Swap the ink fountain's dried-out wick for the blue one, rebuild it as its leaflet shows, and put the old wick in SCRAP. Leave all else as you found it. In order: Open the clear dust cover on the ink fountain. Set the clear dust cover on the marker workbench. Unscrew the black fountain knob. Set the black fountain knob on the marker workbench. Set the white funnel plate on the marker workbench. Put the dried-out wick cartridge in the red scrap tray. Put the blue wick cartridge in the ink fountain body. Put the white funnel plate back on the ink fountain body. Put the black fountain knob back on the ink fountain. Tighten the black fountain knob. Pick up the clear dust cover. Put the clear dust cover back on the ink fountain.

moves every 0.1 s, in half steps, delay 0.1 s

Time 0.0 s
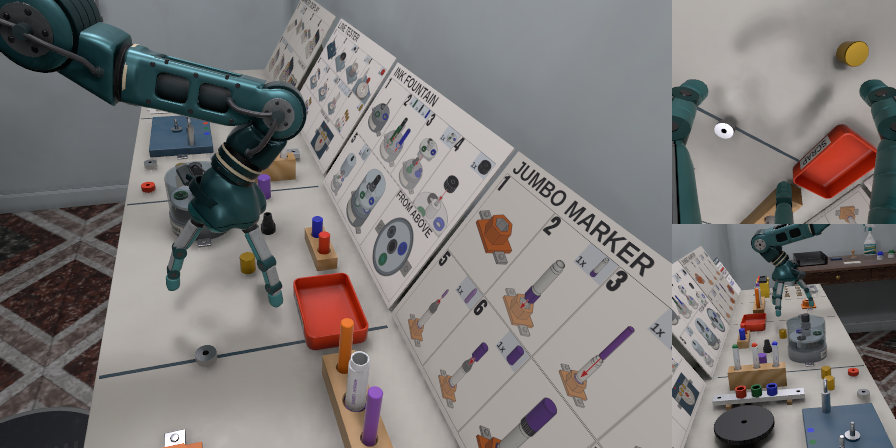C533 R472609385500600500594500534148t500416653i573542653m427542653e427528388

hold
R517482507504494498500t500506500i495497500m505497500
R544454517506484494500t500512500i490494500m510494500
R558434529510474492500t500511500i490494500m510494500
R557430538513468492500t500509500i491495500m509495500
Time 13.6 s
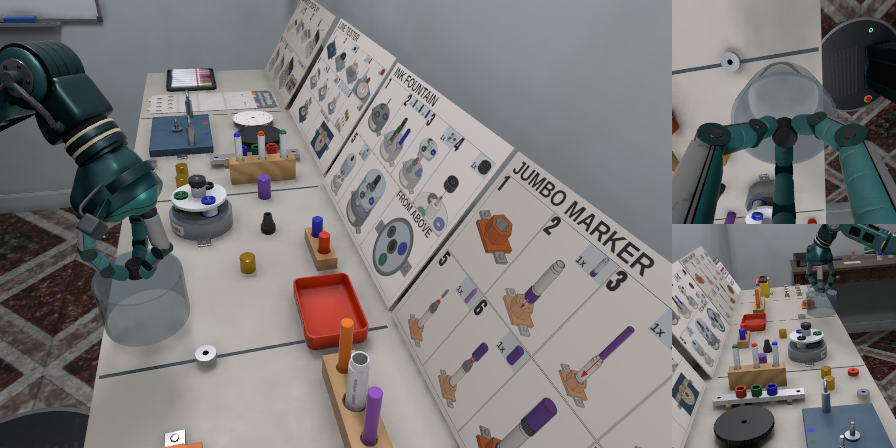C533 R444601371499600501408499539016t500485652i515508652m485508652e365560384

R500528500
R500518500
R500510500
hold
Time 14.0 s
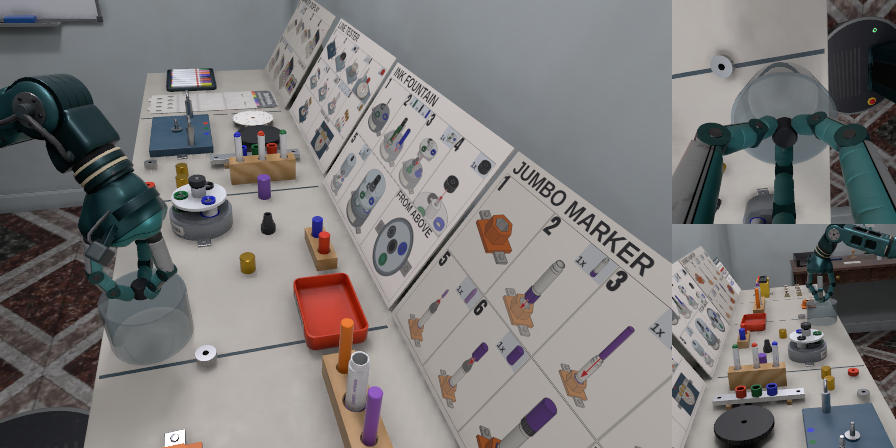C533 R444606371500600500408500540016t500485652i515508652m485508652e364560385

hold
hold
Rt500520489i474485482m525486483
Rt500499500i499500500m501500500
Ri501500500m499500500
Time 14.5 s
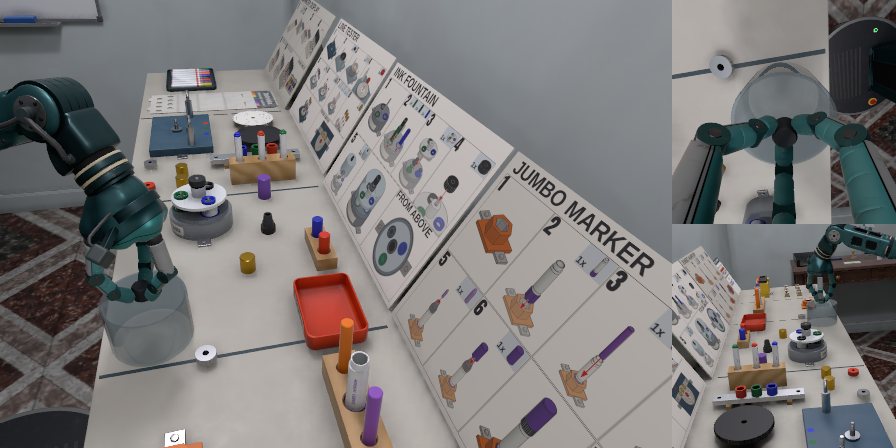C533 R444607371500600500408500540018t500483652i515509653m485509652e363560385

Rt500499500m499500500
Rt500499499i501500499m499500499
Rt500498499i501501499m499501499
Rt500491500i508504500m493504500
Rt500491501i508505500m492504500
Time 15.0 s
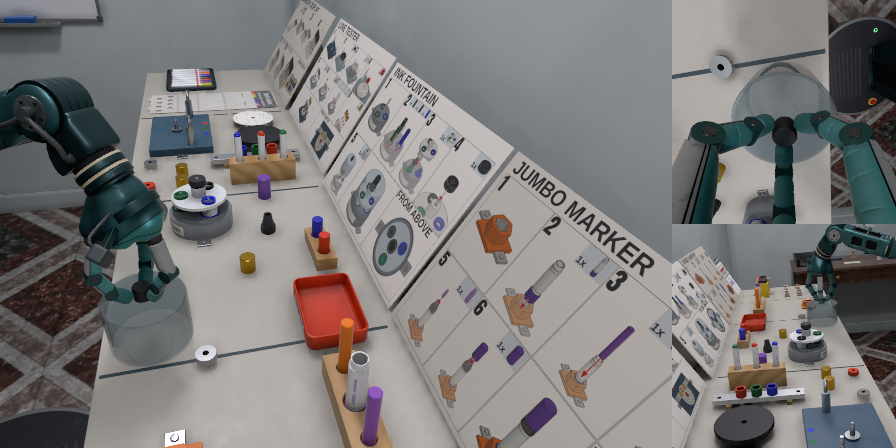C533 R444606371500600500408500540027t500478652i519511652m481511652e364560385

Ri506503500
Rm497501500
hold
hold
R500482500t500498500i502501500m498501500
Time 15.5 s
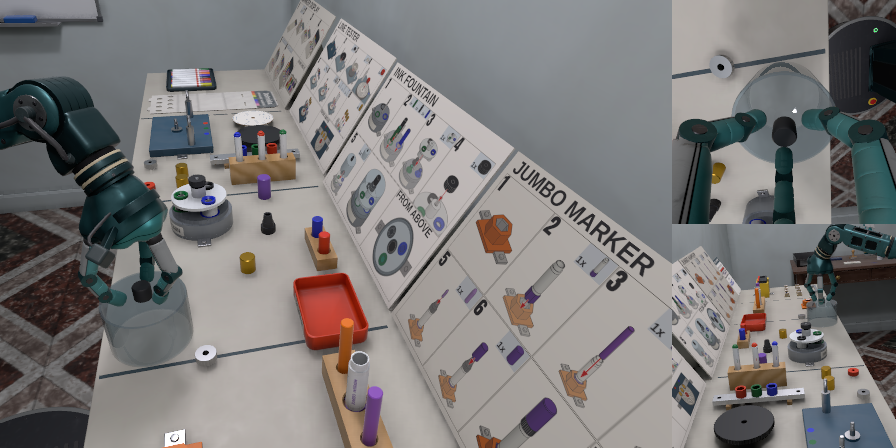C533 R444606371500600500408500540040t500472653i524514652m475514652e363560385

R501464503
R499452512500502500500
R499450526500506500500
R501466556500514500500
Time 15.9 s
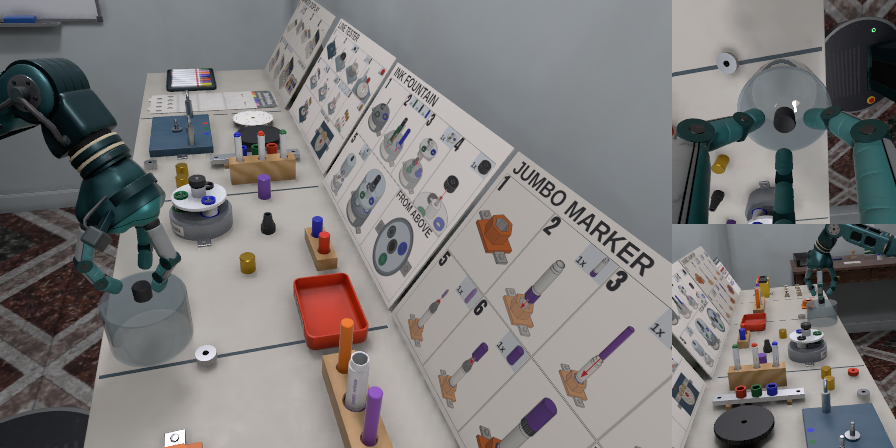C533 R444600372500600500408500540043t500470653i526515652m474515652e365560385

R502486583500520500500
R502496602502526501500
R502498609502528501500
R502498612500528500500
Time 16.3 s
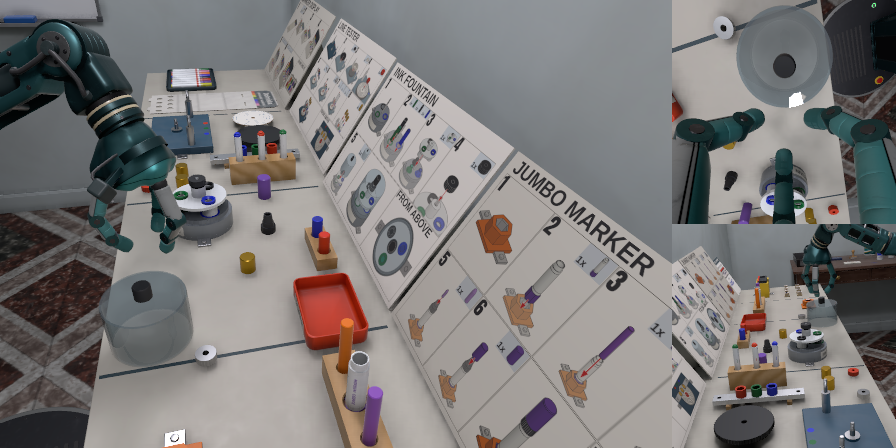C533 R444595388500600500415500553044t500470653i526515652m474515652e368560387

R501498611500528500500
R501498611502528501500
R501498611502528501500
R501498611502528501500
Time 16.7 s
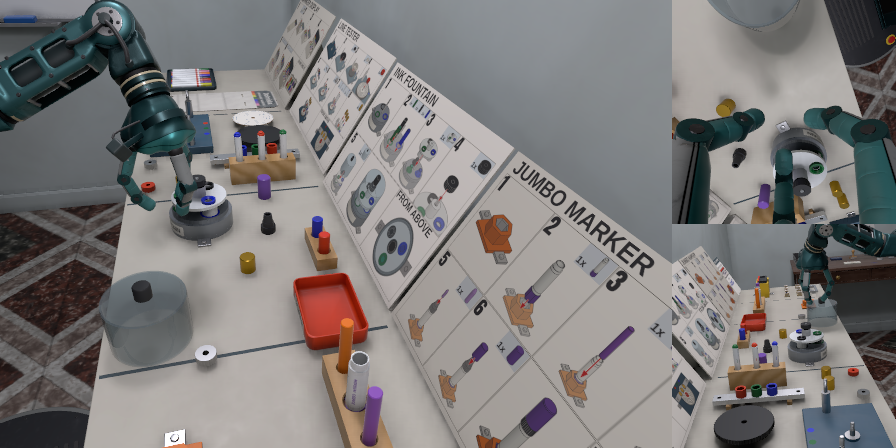C533 R445595415501600499430501571044t500470653i526515652m474515652e379557398

R502498609502526501500
R502500602502526501500
R502502588502526501500
R501518560502530501500
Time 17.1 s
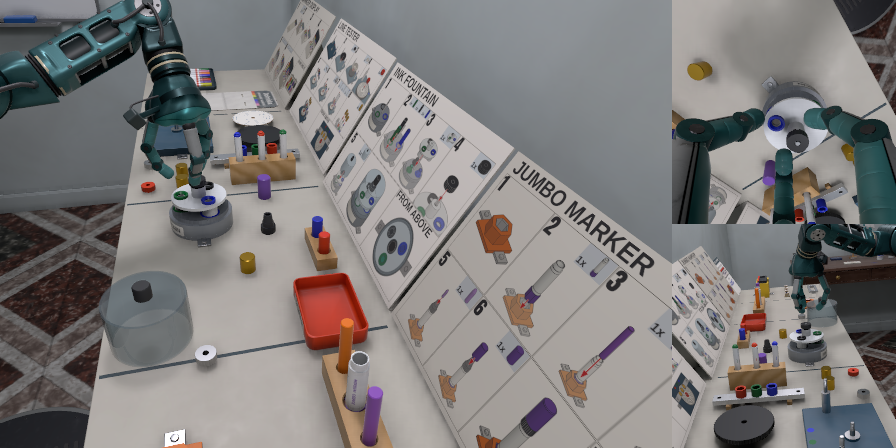C533 R445595438500600499446501584044t500470653i526515652m474515652e387551412

R501534532502534501500
R499536512502530501500
R501530503500522500500
R501524498500512500500
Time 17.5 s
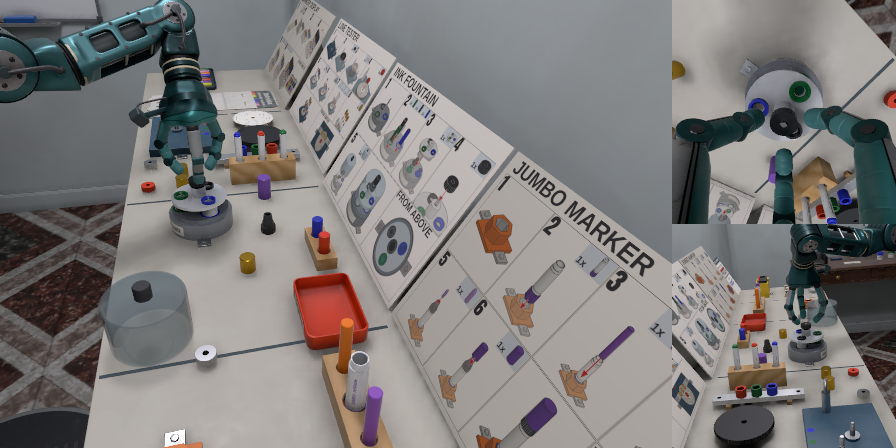C533 R445601444500600500466500594044t500470653i526515652m474515652e391547416

R500518500
R500510500
hold
hold
